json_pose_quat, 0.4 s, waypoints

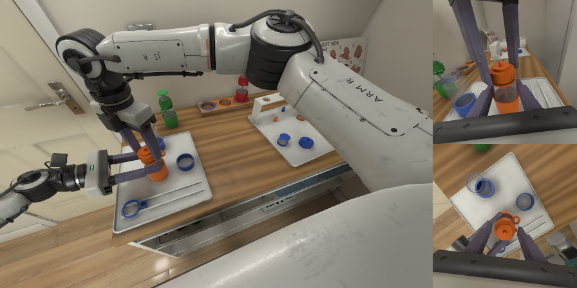R 468 77 1001, 0 0 -100, -67 -74 0, 66. L 468 73 950, 14 -95 -27, -99 -15 0, 56. Base. Head -20 49. Camera 144 -27 1341, 62 -23 -75, -34 -94 0
{"right": {"position": [0.468, 0.077, 1.001], "rotation": [0.001, 0.933, -0.360, -0.001], "gripper": 0.066}, "left": {"position": [0.468, 0.073, 0.950], "rotation": [0.395, 0.603, -0.521, 0.457], "gripper": 0.056}, "base": [0.000, 0.000, 0.000], "head": [-0.351, 0.849]}

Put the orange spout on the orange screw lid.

{"right": {"position": [0.469, 0.065, 1.037], "rotation": [0.001, 0.932, -0.362, -0.001]}, "left": {"position": [0.469, 0.074, 0.950], "gripper": 0.047}}
